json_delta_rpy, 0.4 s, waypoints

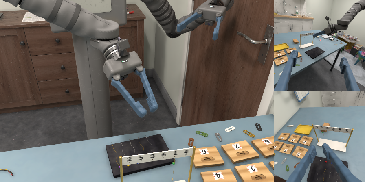R 625 48 978, 77 25 -59, 28 -96 -4, 20. L 351 345 1065, 57 -78 -26, -80 -60 1, 124. Camera 1124 -150 1379, -80 27 -54, 33 95 -1

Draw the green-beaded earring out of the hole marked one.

{"right": {"position": {"x": 71.5, "y": 18.1, "z": -78.9}, "rotation": {"roll": -2.1, "pitch": -1.9, "yaw": -15.1}}, "left": {"position": {"x": -0.1, "y": 0.3, "z": 0.0}, "rotation": {"roll": -0.1, "pitch": -0.1, "yaw": 0.0}}}
